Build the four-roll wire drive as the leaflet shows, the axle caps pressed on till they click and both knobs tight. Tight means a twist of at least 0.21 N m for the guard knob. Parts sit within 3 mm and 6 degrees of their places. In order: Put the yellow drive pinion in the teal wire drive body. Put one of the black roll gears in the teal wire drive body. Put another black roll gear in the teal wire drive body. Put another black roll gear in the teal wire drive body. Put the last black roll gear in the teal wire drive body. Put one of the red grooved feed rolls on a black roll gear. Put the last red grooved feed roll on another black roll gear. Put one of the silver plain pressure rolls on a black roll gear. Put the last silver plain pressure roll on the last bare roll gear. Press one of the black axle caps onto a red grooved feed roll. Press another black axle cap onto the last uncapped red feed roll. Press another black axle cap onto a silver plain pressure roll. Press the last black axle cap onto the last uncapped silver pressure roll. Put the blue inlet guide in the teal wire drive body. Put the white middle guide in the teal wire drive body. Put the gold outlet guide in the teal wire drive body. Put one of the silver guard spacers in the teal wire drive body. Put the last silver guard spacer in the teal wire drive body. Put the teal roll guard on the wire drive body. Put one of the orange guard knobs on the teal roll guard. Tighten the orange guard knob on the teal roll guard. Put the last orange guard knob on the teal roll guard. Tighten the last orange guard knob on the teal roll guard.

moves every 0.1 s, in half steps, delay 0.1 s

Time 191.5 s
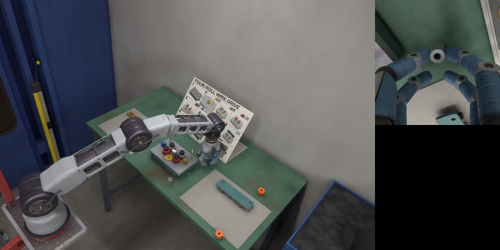C540 R552778509500600500595500531017t518484647i518517647m482516646r482484646e468701467

Rm500496500r500504500
Rt500503500i500495499m500496499r500504499
Rt500509497i500487496m500490495r500510495
Rt500514495i500481492m500484492r500516492
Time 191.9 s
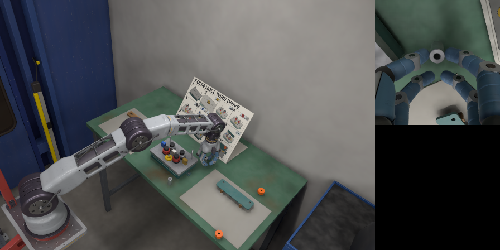C540 R552778509500600500595500531019t518483646i518517646m482511646r482489646e468701467

Rt500514494i500481492m500485492r500515492
Ri500481492m500488494r500512494
Rt500513495r500512495
Rm500488495
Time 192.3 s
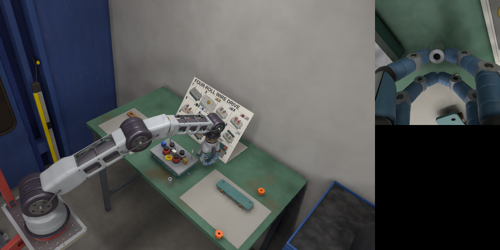C540 R552778509500600500595500531014t518485646i518515646m482506643r482494643e468701467

hold
hold
R500480500500498500500
R496458502500494500500
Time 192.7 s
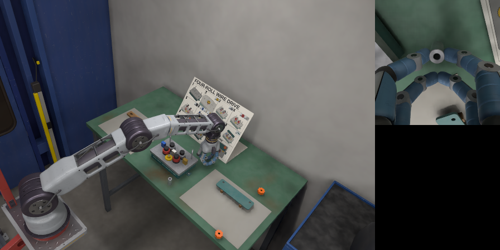C540 R552778509500600500595500531014t518485646i518515646m482506644r482495644e468701467

R480436513500476500500
R462430525500456500500
R449432534500438500500
R445446536499428502500
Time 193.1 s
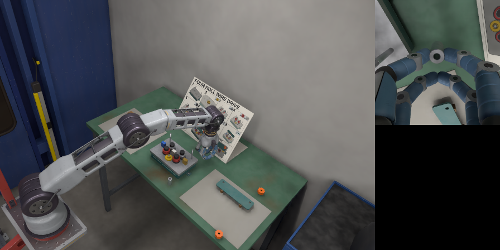C540 R548767511500600500589500546013t518485646i518514646m482506644r482494644e465695467

R446460534499422502500
R448468533499420502500
R449474531499420502500
R450476532502422501500
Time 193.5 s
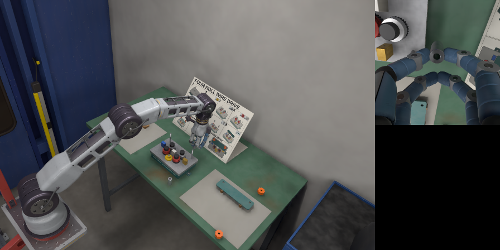C540 R537758519499600499552501585013t518485646i518514646m482506644r482494644e457686470

R453478531502422501500
R454478530499422502500
R453482531499420502500
R451480530500420500500
